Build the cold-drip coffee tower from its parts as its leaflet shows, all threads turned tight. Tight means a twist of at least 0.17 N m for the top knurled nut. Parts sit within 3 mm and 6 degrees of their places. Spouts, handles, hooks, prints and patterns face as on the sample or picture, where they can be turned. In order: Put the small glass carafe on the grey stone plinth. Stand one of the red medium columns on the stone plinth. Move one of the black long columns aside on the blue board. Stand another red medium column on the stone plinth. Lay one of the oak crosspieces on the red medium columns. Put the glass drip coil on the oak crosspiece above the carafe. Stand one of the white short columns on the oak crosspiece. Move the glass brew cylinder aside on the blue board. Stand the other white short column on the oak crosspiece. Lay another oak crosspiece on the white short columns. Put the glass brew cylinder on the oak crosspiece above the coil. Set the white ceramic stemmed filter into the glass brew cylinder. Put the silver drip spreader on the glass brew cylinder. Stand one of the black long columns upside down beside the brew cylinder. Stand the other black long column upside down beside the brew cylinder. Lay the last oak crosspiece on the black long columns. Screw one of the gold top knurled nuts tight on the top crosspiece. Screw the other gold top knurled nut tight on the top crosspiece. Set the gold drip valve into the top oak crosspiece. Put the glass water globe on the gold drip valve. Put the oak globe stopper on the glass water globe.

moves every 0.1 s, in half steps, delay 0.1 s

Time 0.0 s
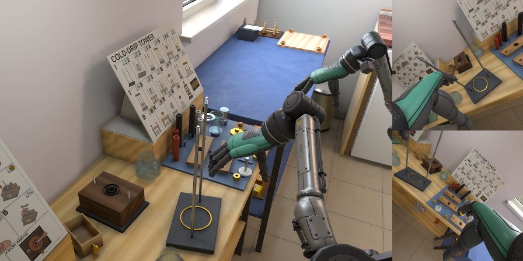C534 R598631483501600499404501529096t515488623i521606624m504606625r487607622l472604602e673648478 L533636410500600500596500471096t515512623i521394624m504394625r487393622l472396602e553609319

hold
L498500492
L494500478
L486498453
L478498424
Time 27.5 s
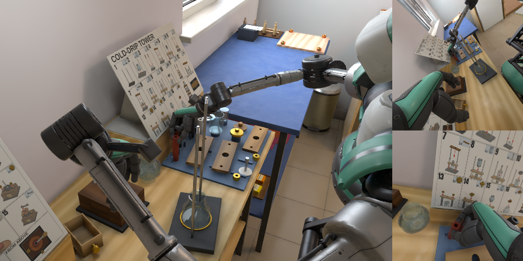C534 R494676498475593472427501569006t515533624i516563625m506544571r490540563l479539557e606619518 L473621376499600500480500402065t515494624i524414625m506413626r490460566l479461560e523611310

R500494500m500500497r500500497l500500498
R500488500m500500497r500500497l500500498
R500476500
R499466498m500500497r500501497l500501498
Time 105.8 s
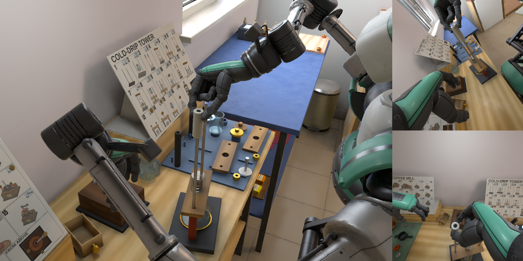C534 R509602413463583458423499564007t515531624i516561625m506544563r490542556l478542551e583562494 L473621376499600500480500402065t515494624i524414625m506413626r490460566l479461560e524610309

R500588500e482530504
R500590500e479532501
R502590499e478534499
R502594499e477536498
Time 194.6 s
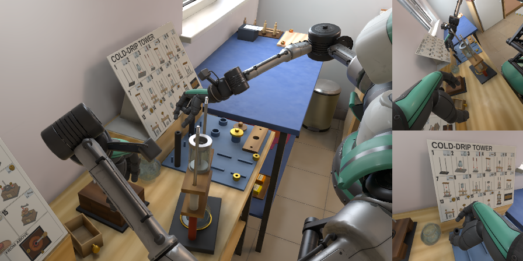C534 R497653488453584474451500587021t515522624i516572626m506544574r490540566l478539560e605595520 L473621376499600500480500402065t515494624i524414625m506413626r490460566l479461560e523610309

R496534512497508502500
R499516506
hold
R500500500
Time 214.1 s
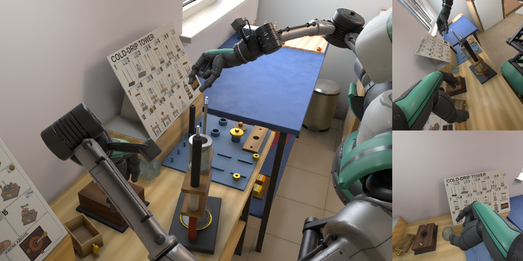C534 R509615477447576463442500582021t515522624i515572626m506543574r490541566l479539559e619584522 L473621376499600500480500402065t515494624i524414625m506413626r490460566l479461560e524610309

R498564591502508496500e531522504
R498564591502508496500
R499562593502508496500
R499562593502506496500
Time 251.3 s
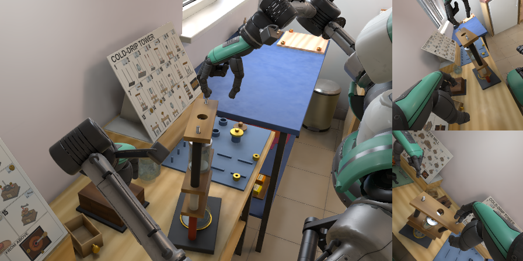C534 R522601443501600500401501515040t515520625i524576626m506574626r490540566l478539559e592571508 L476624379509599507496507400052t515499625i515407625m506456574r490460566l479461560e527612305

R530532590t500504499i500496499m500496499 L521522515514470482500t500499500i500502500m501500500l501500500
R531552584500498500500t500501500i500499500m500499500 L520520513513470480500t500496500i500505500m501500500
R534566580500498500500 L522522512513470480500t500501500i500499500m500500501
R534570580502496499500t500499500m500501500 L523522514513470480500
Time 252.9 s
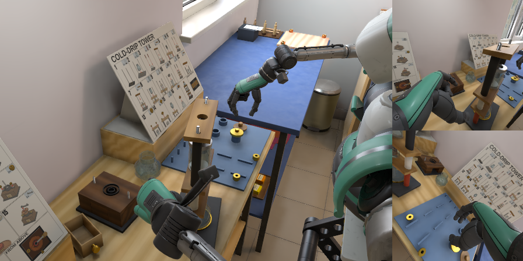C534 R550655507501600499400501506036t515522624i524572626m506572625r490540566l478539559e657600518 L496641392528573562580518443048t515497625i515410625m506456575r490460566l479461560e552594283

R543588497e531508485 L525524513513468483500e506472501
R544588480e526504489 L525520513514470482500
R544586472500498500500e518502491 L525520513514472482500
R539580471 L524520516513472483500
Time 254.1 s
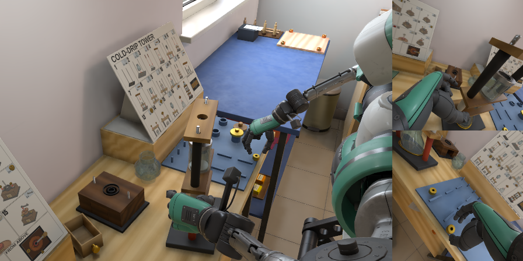C534 R565688502501600500400501505036t515522624i524572626m506572625r490540566l478539559e663601515 L506650404514553584599501483048t515497625i515410625m506456575r490460566l479461560e541576295

hold
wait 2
R500502500
R500506500
R500514500
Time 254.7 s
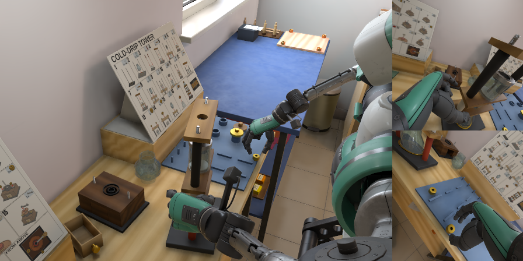C534 R565688502501600500400501505036t515522624i524572626m506572625r490540566l478539559e663601515 L506650404514553584599501483048t515497625i515410625m506456575r490460566l479461560e541576295

R502520499
R501522497
R499522498
R500514500
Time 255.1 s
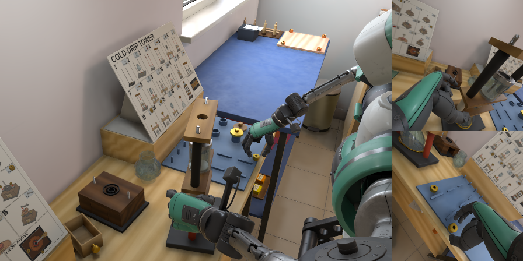C534 R565692502501600500400501505036t515522624i524572626m506572625r490540566l478539559e661602516 L506650404514553584599501483048t515497625i515410625m506456575r490460566l479461560e541576295

R500508500
R500502500
hold
hold
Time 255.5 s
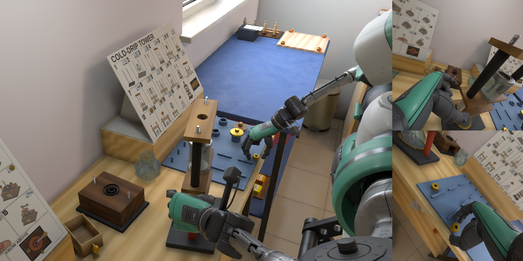C534 R565694502501600500400501506036t515522624i524572626m506572625r490540566l478539559e660602517 L506650404514553584599501483048t515497625i515410625m506456575r490460566l479461560e541576295

R500500500t500505501i500494500m500495500
hold
R500502500t500505500i500493500m500495500
Rt500506500i500493500m500495500
Rt500506500i500493500m500495500
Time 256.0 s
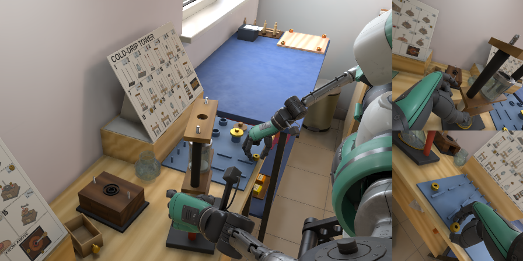C534 R565695502501600500400501505026t515526625i524566626m506567625r490540566l478539559e660603517 L506650404514553584599501483048t515497625i515410625m506456575r490460566l479461560e541576295

R500500500t500505500i500493500m500495500
Rt500500499i500499499m500494500
Rt501506498i499496498m500499499
Rt501512497i499494498m500498498r500500499l501500499
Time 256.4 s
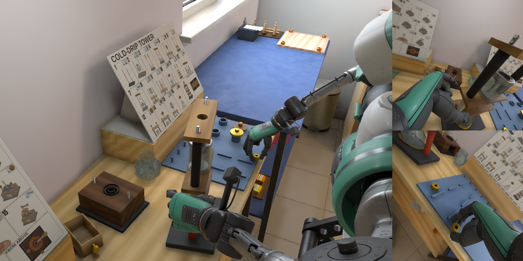C534 R565695502501600500400501505019t514528625i524561626m506562626r490540566l478539559e659603517 L506650404514553584599501483048t515497625i515410625m506456575r490460566l479461560e541576295

Rt501514497r500500497l501500497
Rt501512497m500497498
R500494500i499493498m500496499r500500497l501500497
R499488498t502510498r500500497
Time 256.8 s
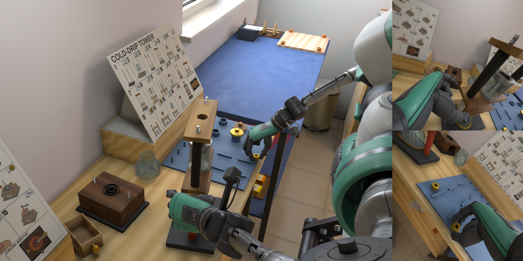C534 R565695502501600500400501505017t514530625i525561626m506563625r490540563l479539557e659603517 L506650404514553584599501483048t515497625i515410625m506456575r490460566l479461560e541576295

R495474496500496500500i498493498l500500498
R489458490500490500500t503510498m499495498r500500497l500500498
R478438483500482500500
R466422476500476500500t503512497r500501497l500501498 L500500500
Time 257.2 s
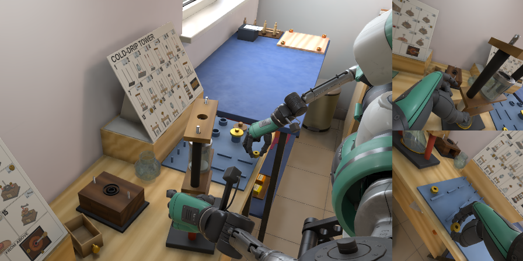C534 R564690501501600500400501502017t514530625i524561626m506563626r490540560l479539554e661602516 L506650404514553584599501483048t515497625i515410625m506456575r490460566l479461560e541576295

R459410469500470500500t502513496i499492497m500495498l500501498
R454406465500464500500t502514496i499491497
R452404461500462500500r499501499l500501499
R450404461500460500500
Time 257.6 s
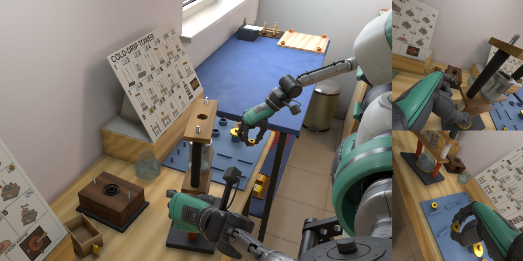C534 R556672495501600500402501481017t515530625i525561626m506562625r490541557l479540552e658601517 L506650404514553584599501483048t515497625i515410625m506456575r490460566l479461560e541576295

R450404461499460498500r500501499l500501499e438492522
R450404461499462498500e431484522
R450402461500462500500e427478520
R450406458498462501500r500501499e422478516
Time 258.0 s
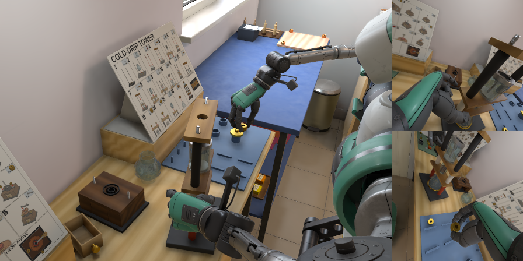C534 R546652487502600501411502454016t515530625i525561626m506562625r490542556l478542551e647599521 L506650404514553583599501483048t515497625i515410625m506456575r490460566l479461560e540575295

R452406454498462501500e416472510
R453408451500462500500
R454410449500462500500
R453414444499462498500
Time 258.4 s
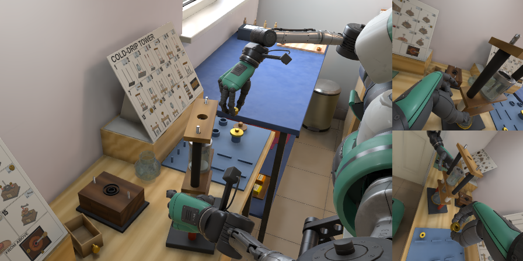C534 R536633478501600501427502431016t515530625i525561626m506562625r490543556l478542551e630594524 L506650404514553583599501483048t515497625i515410625m506456575r490460566l479461560e540576295

R455414443500462500500
R456416440500462500500e405464477
R456420438500460500500e408460466
R456424433500460500500e404458456
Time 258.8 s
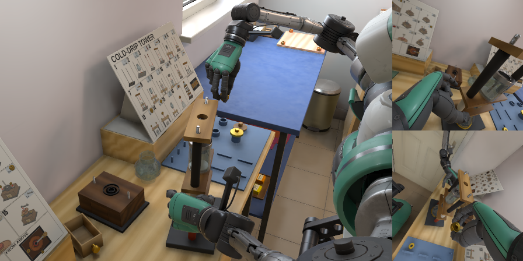C534 R527615466501600501449502414016t515530625i525561626m506562625r490543556l478542551e610587520 L506650404514553583599501483048t515497625i515410625m506456575r490460566l479461560e540576295

R456436431500464500500
R459446427498466501500
R467468436498472501500
R475486449500478500500
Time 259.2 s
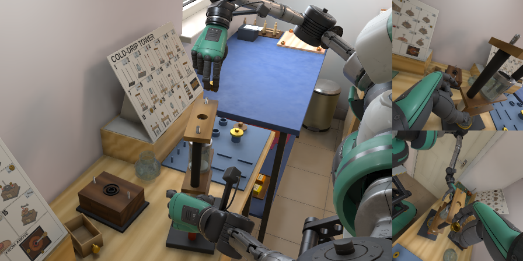C534 R518602452501600501474502403016t514530625i525561626m506562625r490543556l478542551e591580511 L506650404514553584599501483048t515497625i515410625m506456575r490460566l479461560e540576295

R486500471500488500500
R494506487500494500500
R499506498
R500504500
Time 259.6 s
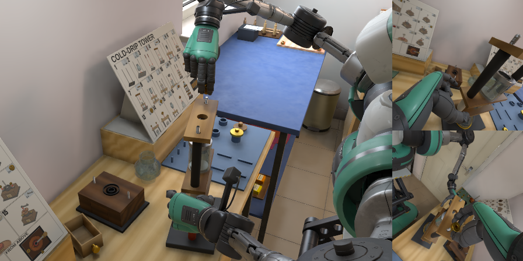C534 R514600445501600501485502401016t514530625i525561626m506562625r490543556l478542551e583579505 L506650404514553584599501483048t515497625i515410625m506456575r490460566l479461560e540576295

hold
hold
hold
Rt503510498i497492498m500496499
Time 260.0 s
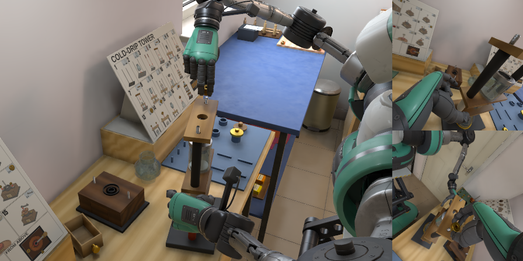C534 R514601445501600501485502401016t514530625i525561626m506562625r490543556l478542551e583580505 L506650404514553584599501483048t515497625i515410625m506456575r490460566l479461560e540576295

R503502501498500501500
R503506501
R503508501t503511497
R503510501
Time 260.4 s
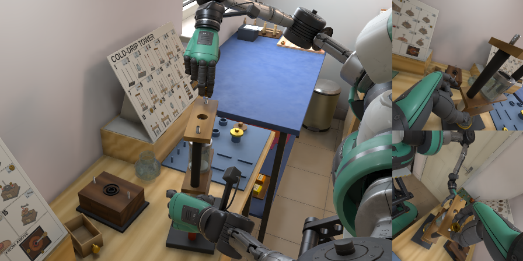C534 R514602445501600501485501401017t515529625i524561626m506562625r490543556l478542551e583580506 L506650404514553584599501483048t515497625i515410625m506456575r490460566l479461560e540576295

R500510500499500498500e504500502
R500512500
R500510500
R502512499t500511497i499492497m500497498r499500500
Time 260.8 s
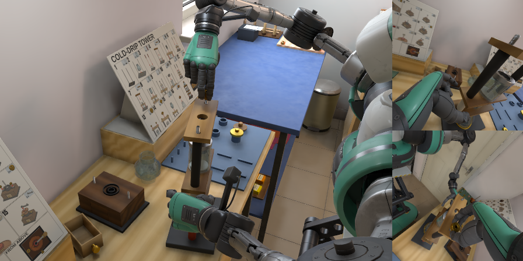C534 R514604445502600500485500401017t516529625i524561626m506561625r490543556l478542551e584581506 L506650404514553584599501483048t515497625i515410625m506456575r490460566l479461560e540576295

R500510500
R500508500
hold
hold
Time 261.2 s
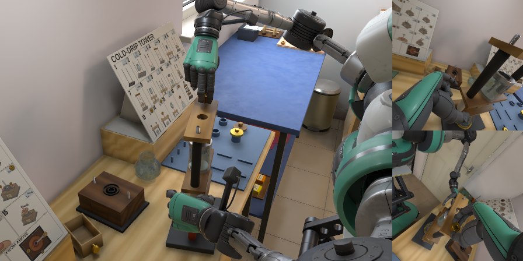C534 R514606445502600500485500401017t515529625i524561626m506562625r490542556l478542551e584582506 L506650404514553584599501483048t515497625i515410625m506456575r490460566l479461560e540576295

L500498504
L502498511
L504500518
L504498526
L504498528
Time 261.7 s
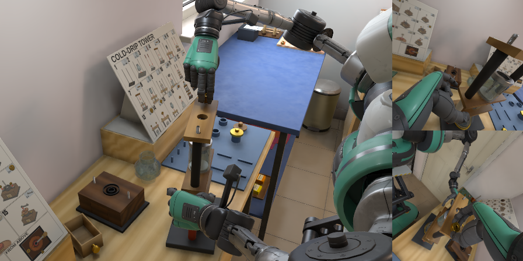C534 R514606445502600500485501401017t515529625i524561626m506562625r489542556l478542551e584582506 L506650406514553584599501483048t515497625i515410625m506456575r490460566l479461560e538575297

L503498524
L502498515
L503498508
hold
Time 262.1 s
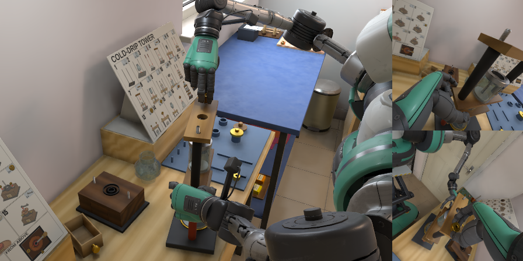C534 R514606445502600500485501401017t515530625i524561626m506562625r489542556l478542551e584582506 L507650411514553583599501483048t515497625i515410625m506456575r490460566l479461560e534574302

hold
hold
L500500500t500496500i500505500
hold
L500502500i500505500
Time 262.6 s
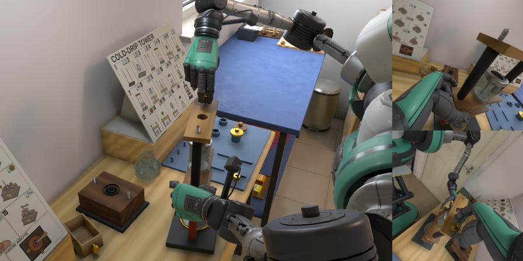C534 R514606445502600500485500401017t515529625i524561626m506562625r489542556l478542551e584582506 L507650411514553584599501483045t515495625i515413625m506456575r490460566l479461560e534573302

L500502500t500497500i500505500
Lt500497500i500505500
Lt500497500i500505500
L500500500t500497500i500505500
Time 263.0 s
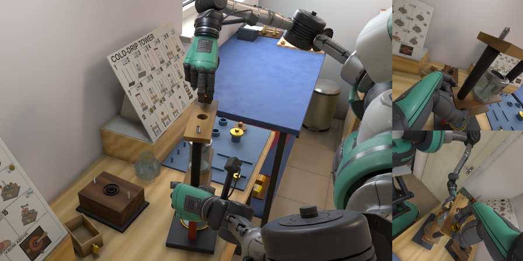C534 R514606445502600500485500401017t515529625i524561626m506562625r489542556l478542551e584582506 L507650411514553584599501483038t515491625i515419625m506456575r490460566l479461560e533574302

Lt500497500i499500500
R500500500 Lt500494500i500507500m500500499
R501502502501508502500 Lt501482498i502519497m500500497r500500497l500500498
R499502503501520502500 Lt502471495i504530493l500500497
R499502503500540500500 Lt502469494i504531492m500500497r500500497
R499502503500562500500t503512497i498491497r500501500e543480523 Lt502467493i503533491m500500497r500500497l501499497
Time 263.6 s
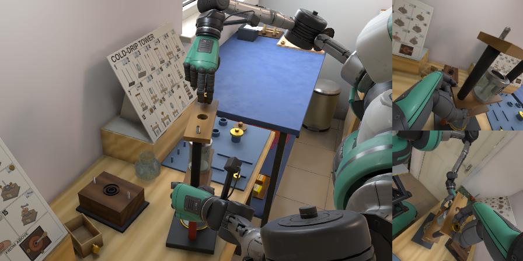C534 R514606445501600501479501402017t514530625i524561626m506562625r489542556l478542551e585582508 L507650411514553584599501483035t515489625i515422625m506456572r490460564l479461558e533574302

R499502503500582500500t503513497m500496499 Lm500500497r500500497
R501500502500594500500t503514496i498490497 Lm500500497r500500497l501499498
R501500502500600500500e545450505 Lm500500497r500500497l500500498
R501502502500602500500m500495498
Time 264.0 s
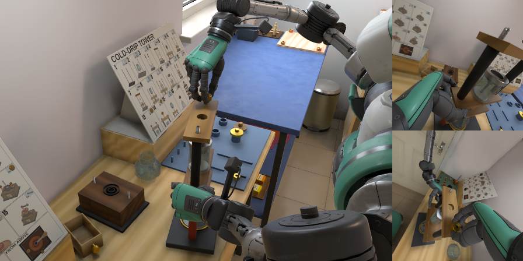C534 R514607445502600501431502427017t515530625i524561626m506562625r490543556l478542551e595576512 L507650411514553584599501483034t515488625i514422625m506456569r490460560l479460555e533574302

R500502500500602500500 Lm500500497r500499497l500500498
R500500500500602500500e498436463
R500500500500604500500 Lm500500497l500499499
R500500500500604500500t503511497i497491497m500496499e471434435
